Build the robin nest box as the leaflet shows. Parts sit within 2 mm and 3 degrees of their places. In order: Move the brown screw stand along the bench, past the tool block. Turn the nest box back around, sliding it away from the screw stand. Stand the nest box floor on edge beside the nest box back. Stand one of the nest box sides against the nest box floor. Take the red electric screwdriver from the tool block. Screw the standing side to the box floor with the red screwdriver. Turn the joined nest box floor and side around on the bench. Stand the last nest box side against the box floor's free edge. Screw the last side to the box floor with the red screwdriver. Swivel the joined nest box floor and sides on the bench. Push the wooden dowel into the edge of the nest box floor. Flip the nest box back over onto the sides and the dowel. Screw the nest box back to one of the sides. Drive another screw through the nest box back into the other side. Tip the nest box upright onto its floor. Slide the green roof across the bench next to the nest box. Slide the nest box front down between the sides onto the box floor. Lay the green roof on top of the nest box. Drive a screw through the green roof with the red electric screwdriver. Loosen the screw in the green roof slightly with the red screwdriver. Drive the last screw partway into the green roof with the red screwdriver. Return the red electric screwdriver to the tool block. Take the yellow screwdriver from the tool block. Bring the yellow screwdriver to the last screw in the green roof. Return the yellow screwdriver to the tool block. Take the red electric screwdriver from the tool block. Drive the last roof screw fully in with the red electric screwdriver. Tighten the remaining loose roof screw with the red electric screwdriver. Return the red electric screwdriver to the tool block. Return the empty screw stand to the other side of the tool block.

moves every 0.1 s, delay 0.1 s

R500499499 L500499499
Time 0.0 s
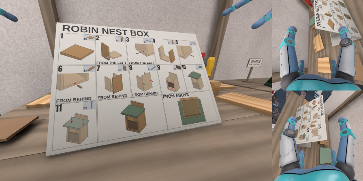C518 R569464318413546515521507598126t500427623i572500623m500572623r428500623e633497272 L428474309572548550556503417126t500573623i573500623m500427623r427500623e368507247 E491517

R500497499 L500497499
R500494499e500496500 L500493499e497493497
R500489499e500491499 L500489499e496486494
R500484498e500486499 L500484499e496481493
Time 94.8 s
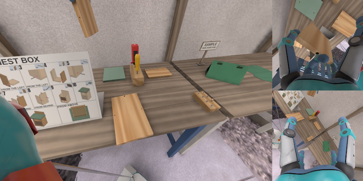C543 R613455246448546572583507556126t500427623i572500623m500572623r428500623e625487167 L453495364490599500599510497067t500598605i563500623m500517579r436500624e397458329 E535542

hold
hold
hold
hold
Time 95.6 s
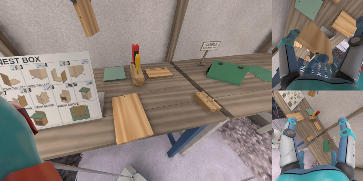C543 R613455246448546572583507556126t500427623i572500623m500572623r428500623e625487167 L454495365490599500599510497067t500598605i563500623m500517579r436500624e398458329 E535542

B500500500
L501499499500502500500
L502500498500505500500e501497500
L504502498500509500500e501496500
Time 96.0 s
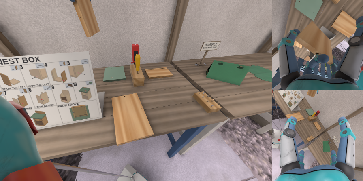C543 R613455246448546572583507556126t500427623i572500623m500572623r428500623e625487167 L454495365490599500599510495067t500598605i563500623m500517579r436500624e398458329 E535542

L506503498500512500500e502498501
L508505498500515500500e503501502
L509506498500517501500
L510506497501518501500
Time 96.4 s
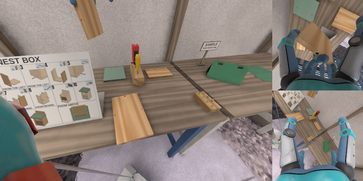C543 R613455246448546572583507556126t500427623i572500623m500572623r428500623e625487167 L457498364490599502596510476067t500598605i563500623m500517579r436500624e399458330 E535542

L510506497501519500500
L510506497500518500500
L509506497500518500500
L509506496500518500500
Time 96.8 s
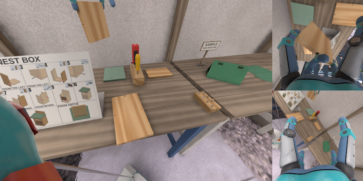C543 R613455246448546572583507556126t500427623i572500623m500572623r428500623e625487167 L461501363490599506586511451067t500598605i563500623m500517579r436500624e401460331 E535542

L509506497500518500500
L510506497500518500500
L510506496500518501500
L509506496501518501500
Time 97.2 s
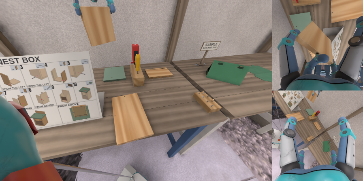C543 R613455246448546572583507556126t500427623i572500623m500572623r428500623e625487167 L466504362492599508570511429067t500598605i563500623m500517579r436500624e403462333 E535542

L509506496501518500500
L509506496500518500500
L509505496500518500500
L509505496501518500500
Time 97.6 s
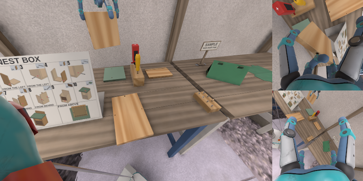C543 R613455246448546572583507556126t500427623i572500623m500572623r428500623e625487167 L469507361494599510551512415067t500598605i563500623m500517579r436500624e404463333 E535542

L509506496501519500500
L509506496500519500500
L509506496500518500500
L509506496500518500500
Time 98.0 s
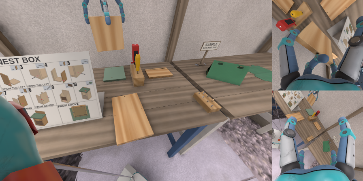C543 R613455246448546572583507556126t500427623i572500623m500572623r428500623e625487167 L474511359497599513522513403067t500598605i563500623m500517579r436500624e406466334 E535542

L509506495501518500500
L509505495501518500500
L509505495500518500500
L508506496500518500500e503501501
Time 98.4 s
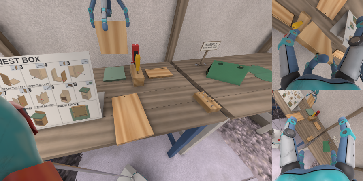C543 R613455246448546572583507556126t500427623i572500623m500572623r428500623e625487167 L478514357501599514495514401067t500598605i563500623m500517579r436500624e407468335 E535542

L508506496501518500500
L509506495501518500500
L509506494500518500500
L509506495500518500500
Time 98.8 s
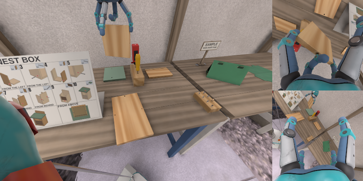C543 R613454246448546572583507556126t500427623i572500623m500572623r428500623e625487167 L482517355504599514469514406067t500598605i563500623m500517579r436500624e409469335 E535542

L508506495500518499500
L508506495500518499500e504509501
L508506495501518500500
L509506495501518500500
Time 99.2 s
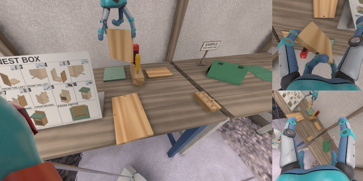C543 R613454246448546572583507556126t500427623i572500623m500572623r428500623e625487167 L485520354508599512448515416067t500598605i563500623m500517579r436500624e410471336 E535542

L508506494500518500500
L508506494500518500500
L508506495500518499500
L508505495501518499500
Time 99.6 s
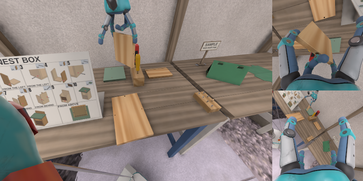C543 R613455246448546572583507556126t500427623i572500623m500572623r428500623e625487167 L489523351511599510427515433067t500598605i563500623m500517579r436500624e412474336 E535542

L508505494501518500500
L509506494500518500500
L509506494500518499500
L508506494500518499500
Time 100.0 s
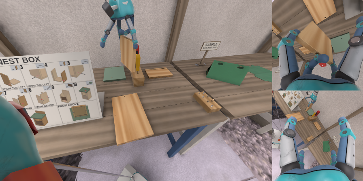C543 R613455246448546572583507556126t500427623i572500623m500572623r428500623e625487167 L494527349515599507410516459067t500598605i563500623m500517579r436500624e414477337 E535542

L507506494500518500500
L508506494500518500500
L508505494500517500500
L504502496500510500500
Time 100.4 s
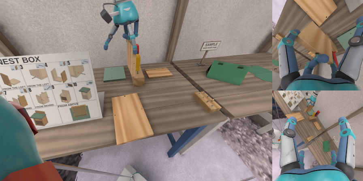C543 R613455246448546572583507556126t500427623i572500623m500572623r428500623e625487167 L497530347516599503403516481067t500598605i563500623m500517579r436500624e416479337 E535542

hold
hold
hold
L503501497500508499500
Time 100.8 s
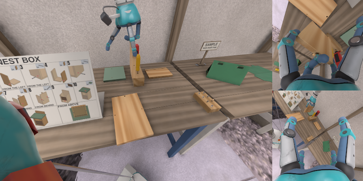C543 R613455246448546572583507556126t500427623i572500623m500572623r428500623e625487167 L498531346516599501402516490067t500598605i563500623m500517579r436500624e417479337 E535542

L507505495500515499500
L508507493500518500500
L508506493500519500500
L508505493501519500500
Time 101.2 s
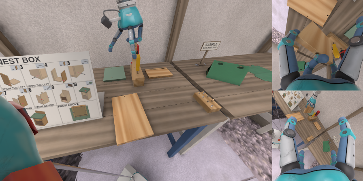C543 R613455246448546572583507556126t500427623i572500623m500572623r428500623e625487167 L501533344517599498402517511067t500598605i563500623m500517579r436500624e420481338 E535542

L508505493500518499500
L508506493500518499500
L507506493500518500500
L507506493500518500500
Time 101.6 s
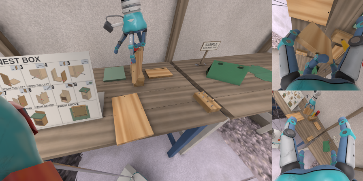C543 R613455246448546572583507556126t500427623i572500623m500572623r428500623e625487167 L504537341517598493409518537067t500598605i563500623m500517579r436500624e424484338 E535542

L508506494500518500500
L508505493500518499500
L507505493500518499500
L507506492500518500500
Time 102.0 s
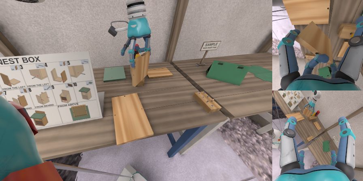C543 R613455246448546572583507556126t500427623i572500623m500572623r428500623e625487167 L508540338515598489422519560067t500598605i563500623m500517579r436500624e428486338 E535542

L507506493500518500500
L508506493500518500500
L507505492500518500500
L507505492499518500500e513500501
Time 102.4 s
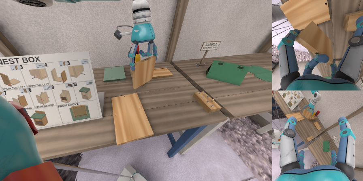C543 R613455246448546572583507556126t500427623i572500623m500572623r428500623e625487167 L511543335511598485441519579067t500598605i563500623m500517579r436500624e433488338 E535542

L507506492499518499500
L508506492500518499500
L507506492500518500500
L507505492500518500500
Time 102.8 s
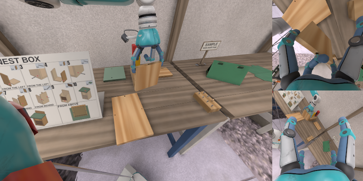C543 R613454246448546572583507556126t500427623i572500623m500572623r428500623e625487167 L514546332508598482462520590067t500598605i563500623m500517579r436500624e437488338 E535542

L506505492500518500500
L506506492500518500500
L507506492500518500500
L507506492500518500500
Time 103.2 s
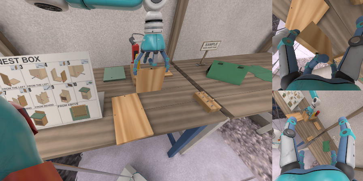C543 R613454246448546572583507556126t500427623i572500623m500572623r428500623e625487167 L516549329502598480487520597067t500598605i563500623m500517579r436500624e443490338 E535542

L507506492500518500500
L506505492499518500500
L506505491499518500500
L506506491500519500500
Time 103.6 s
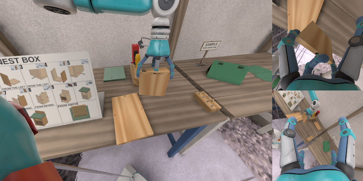C543 R613454246448546572583507556126t500427623i572500623m500572623r428500623e625487167 L520552325496598479517521596067t500598605i563500623m500517579r436500624e450492336 E535542

L506506492500519500500
L507505491500518500500
L506506491500518500500
L506506491500518500500
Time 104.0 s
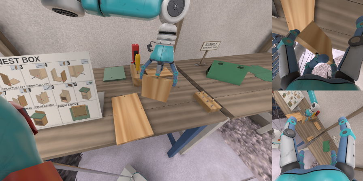C543 R613454246448546572583507556126t500427623i572500623m500572623r428500623e625487167 L523556322490598481543522588067t500598605i563500623m500517579r436500624e457493334 E535542

L506505491500518500500
L506505491500518500500
L506506490499518500500
L505506490499517500500
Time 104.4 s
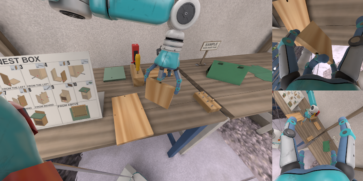C543 R613454246448546572583507556126t500427623i572500623m500572623r428500623e625487167 L525558319486598483563522575067t500598605i563500623m500517579r436500624e461494333 E535542

L504507491500517500500
L504510493500514500500
L503513495500511500500
L502515496500507500500
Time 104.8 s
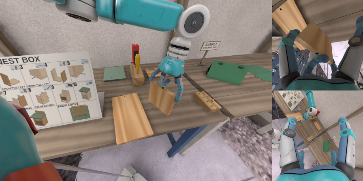C543 R613454246448546572583507556126t500427623i572500623m500572623r428500623e625487167 L527563315482597487580523556067t500598605i563500623m500517579r436500624e467496330 E535542

L501515497500503500500
L500512498500501500500
L499507499
hold
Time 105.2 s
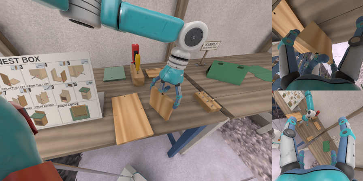C543 R613454246448546572583507556126t500427623i572500623m500572623r428500623e625487167 L527569314481597487582523552067t500598605i563500623m500517579r436500624e468499328 E535542

hold
L500499500
hold
hold
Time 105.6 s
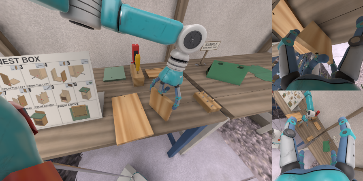C543 R613454246448546572583507556126t500427623i572500623m500572623r428500623e625487167 L527570314481597487582523552067t500598605i563500623m500517579r436500624e468499328 E535542

hold
L499500499
L500502499
L500503499
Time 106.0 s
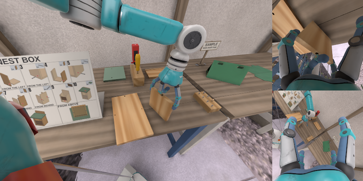C543 R613454246448546572583507556126t500427623i572500623m500572623r428500623e625487167 L527571314481597487582523552067t500598605i563500623m500517579r436500624e468500328 E535542

L500503499
L499503499
L499503499
L499503500
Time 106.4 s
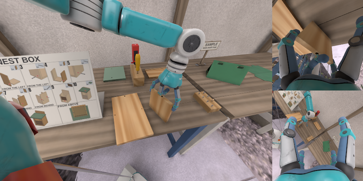C543 R613454246448546572583507556126t500427623i572500623m500572623r428500623e625487167 L528572314481597487582523552067t500598605i563500623m500517579r436500624e468500327 E535542

L499498499
hold
hold
hold
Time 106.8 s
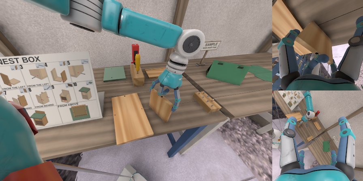C543 R613454246448546572583507556126t500427623i572500623m500572623r428500623e625487167 L527573314481597487582523552067t500598605i563500623m500517579r436500624e468500327 E535542

hold
hold
Li502500502r500500502
Li509500499r491500499
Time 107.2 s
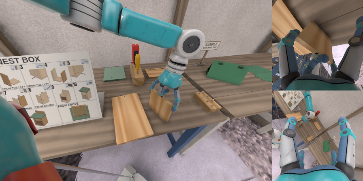C543 R613454246448546572583507556126t500427623i572500623m500572623r428500623e625487167 L527573314481597487582523552067t500598605i564500623m500517579r436500624e468500327 E535542

Li510500498r490500498
L499499500i514500495r487500495
Lr489500496
Li506500498r494500498
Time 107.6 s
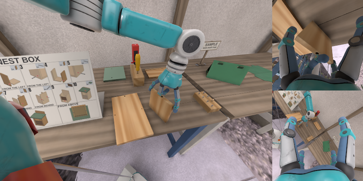C543 R613454246448546572583507556126t500427623i572500623m500572623r428500623e625487167 L527573314481597487582523552067t500598605i576500621m500517579r425500621e468500327 E535542

Li501500500
Lr501500500
hold
hold
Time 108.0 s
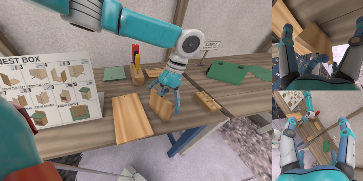C543 R613454246448546572583507556126t500427623i572500623m500572623r428500623e625487167 L527573314481597487582523552067t500598605i580500620m500517579r421500620e468500327 E535542

L500494499
L500489499
L500482500
L499477500
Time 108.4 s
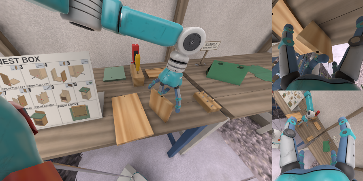C543 R613454246448546572583507556126t500427623i572500623m500572623r428500623e625487167 L527570314481597487582523552067t500598605i579500620m500517579r421500620e468499328 E535542

L499475499
L500476499
L500480499
L500485499
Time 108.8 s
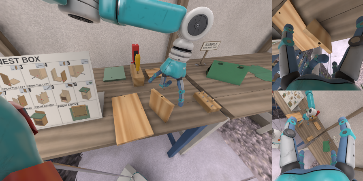C543 R613454246448546572583507556126t500427623i572500623m500572623r428500623e625487167 L528560314481597488583523552067t500598605i579500620m500517579r421500620e467494330 E535542

L499492500
hold
hold
hold
